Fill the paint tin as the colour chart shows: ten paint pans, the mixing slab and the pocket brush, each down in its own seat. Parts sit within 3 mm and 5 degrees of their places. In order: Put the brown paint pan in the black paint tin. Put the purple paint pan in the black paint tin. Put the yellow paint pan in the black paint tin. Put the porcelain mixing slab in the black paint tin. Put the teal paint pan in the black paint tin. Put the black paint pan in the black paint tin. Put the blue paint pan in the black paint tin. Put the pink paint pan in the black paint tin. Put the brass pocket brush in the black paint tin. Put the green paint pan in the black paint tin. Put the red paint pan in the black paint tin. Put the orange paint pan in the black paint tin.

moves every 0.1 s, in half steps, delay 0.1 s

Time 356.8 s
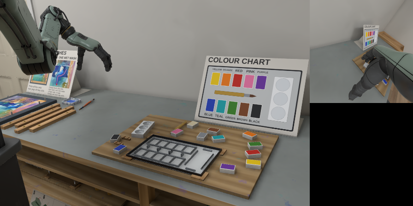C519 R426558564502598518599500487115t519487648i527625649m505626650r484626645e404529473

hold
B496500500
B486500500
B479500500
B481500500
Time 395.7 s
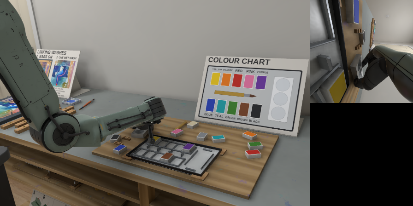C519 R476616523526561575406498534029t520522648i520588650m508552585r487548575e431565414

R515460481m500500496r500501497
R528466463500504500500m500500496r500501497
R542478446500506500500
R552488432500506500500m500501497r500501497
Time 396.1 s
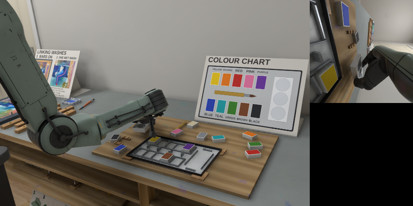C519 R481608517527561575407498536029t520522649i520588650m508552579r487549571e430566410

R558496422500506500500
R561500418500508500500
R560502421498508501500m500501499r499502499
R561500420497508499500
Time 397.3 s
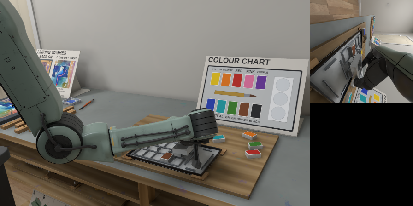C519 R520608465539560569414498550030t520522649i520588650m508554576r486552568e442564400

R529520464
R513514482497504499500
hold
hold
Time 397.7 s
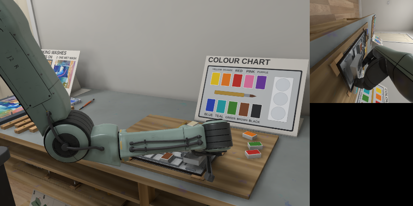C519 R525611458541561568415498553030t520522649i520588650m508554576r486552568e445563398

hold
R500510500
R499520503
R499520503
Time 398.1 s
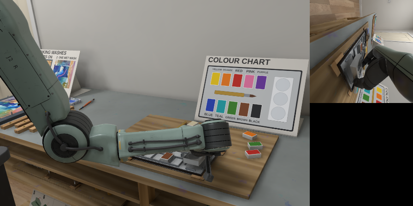C519 R525612458541561567415498553030t520522649i520588650m508554576r486552568e445563398

R500514500
R500510500
R500506500
hold
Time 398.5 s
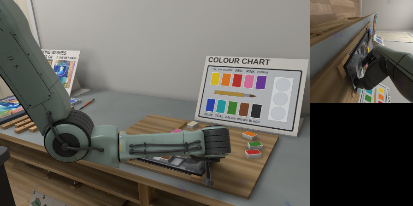C519 R525616458541561567415498553030t520522649i520588650m508554576r486552568e445563399

hold
R500502500t500508499i501492499
R500502500498500501500t501500500i500499500
R500500500t500499500i500501500
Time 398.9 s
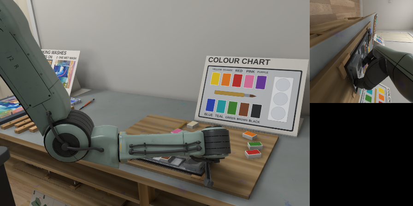C519 R525616458541561567415499553030t519522649i520588650m508554576r486552568e445563399

R500500500499500503500t501499500
R500500500497500504500t500498500
R500498500t501498500i500501500
R500492500502500499500t501495500i500503500
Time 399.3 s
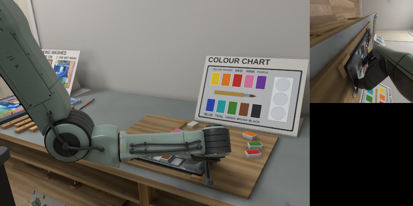C519 R525616458540563566415498553031t519522648i520590650m508554576r486552568e446563399

R500482500504502498500t501494500i500503500
R502470504504504498500t501496500i500502500m500500501r500499501
R506462511502508499500t500499500m500499506r500498505
R510468522502516499500t500502500i500501500m500498509r501497508
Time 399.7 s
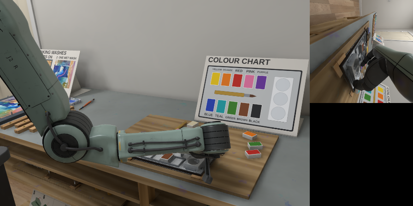C519 R526612458542562567416498555038t520516648i520593650m508554576r486552568e444563399

R514480531502522499500t499502500m500498509r501497508
R518490538502528499500m500500507r500499506
R523496542501532497500r500500504
R522500545501534497500m500500503
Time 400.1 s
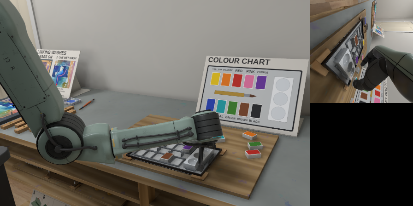C519 R529607464552561559426498567036t519518648i520594650m508552587r487548577e440565400

R524500544502534499500
R524500544502536499500m500500501
R524502544501536497500
R523500547501534497500
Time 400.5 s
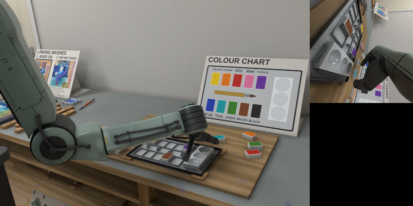C519 R535607474566561544446498584036t519518648i520594650m508552590r487549579e434566402

R523500547501534497500
R524500546501534497500
R524502544501534497500
R523506542501532497500
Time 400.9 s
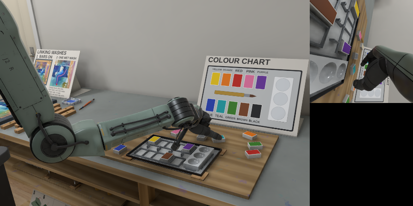C519 R542607484576560522473499596036t519518648i520594650m508552590r487549579e432566406

R522510541501530497500
R517516532501522497500
R510520522501514497500
R506516511501508497500
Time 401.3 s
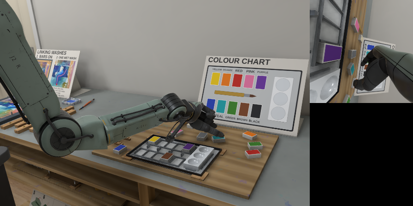C519 R546610491580559507492498600036t519518648i520594650m508552590r487549579e434565411

hold
R500500500500500500500
hold
R500502500t500502500i499499500
R500508500t500505500i499495500
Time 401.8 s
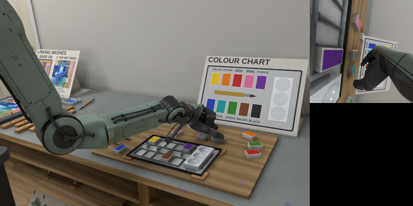C519 R547612492581559506495498600036t519518648i520594650m508552590r487549579e435565411

R500512500t500508500i500495500
R500514500t500504500i500495500
R500516500t500503500i500495500
R500518500t500503500i500495500
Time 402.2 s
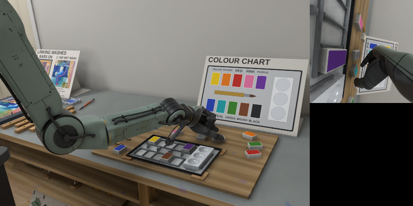C519 R547614492581559506495498600027t519524649i519589650m508552590r487549579e435565411

R500516500
R497510499
Rt501506499i501493499m500500498r500500498
R500500500t500501500i500499500m500501500r500500501
